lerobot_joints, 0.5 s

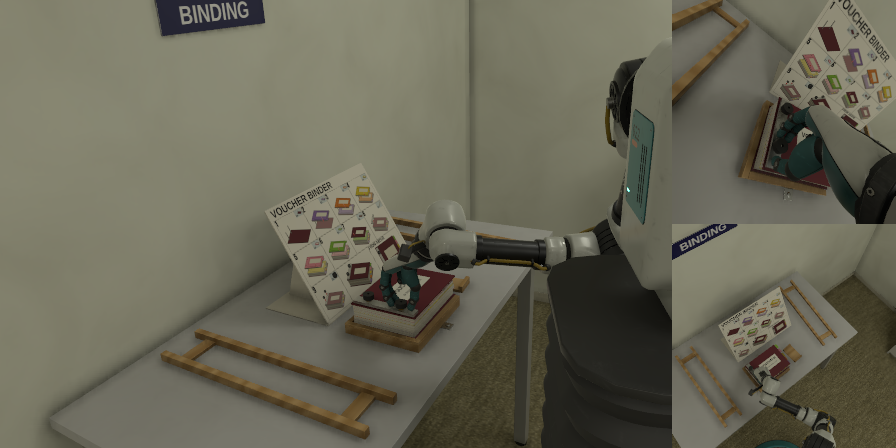R joints -9 28 108 3 -70 42, 398 -406 95, -1 -1 -100, 86 -51 0, 30, tips 15 25 124, 24 70 126, 6 69 125, -10 41 61, -22 39 55. Torso joints 434. Base. Camera 235 659 696, 25 -90 -36, -97 -23 -9
{"j1.pos": -8.6, "j2.pos": 27.8, "j3.pos": 108.4, "j4.pos": 3.1, "j5.pos": -69.7, "j6.pos": 42.0, "grip.pos": 31, "thumb_x.pos": 14.5, "thumb_y.pos": 24.9, "thumb_z.pos": 123.9, "index_x.pos": 23.8, "index_y.pos": 69.9, "index_z.pos": 125.5, "middle_x.pos": 5.8, "middle_y.pos": 69.3, "middle_z.pos": 125.0, "ring_x.pos": -10.0, "ring_y.pos": 41.0, "ring_z.pos": 60.7, "little_x.pos": -21.8, "little_y.pos": 39.3, "little_z.pos": 55.3, "t1.pos": 433.6, "forward.pos": 0.0, "left.pos": 0.0, "turn_left.pos": 0.0}

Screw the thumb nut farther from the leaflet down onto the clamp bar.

{"j1.pos": -11.6, "j2.pos": 49.5, "j3.pos": 105.2, "j4.pos": 55.2, "j5.pos": -52.5, "j6.pos": -12.1, "grip.pos": 31, "thumb_x.pos": 14.6, "thumb_y.pos": 24.6, "thumb_z.pos": 123.9, "index_x.pos": 23.8, "index_y.pos": 69.9, "index_z.pos": 125.5, "middle_x.pos": 5.8, "middle_y.pos": 68.9, "middle_z.pos": 124.9, "ring_x.pos": -10.0, "ring_y.pos": 40.1, "ring_z.pos": 65.5, "little_x.pos": -21.2, "little_y.pos": 39.3, "little_z.pos": 58.1, "t1.pos": 433.6, "forward.pos": 0.1, "left.pos": -0.1, "turn_left.pos": 0.0}
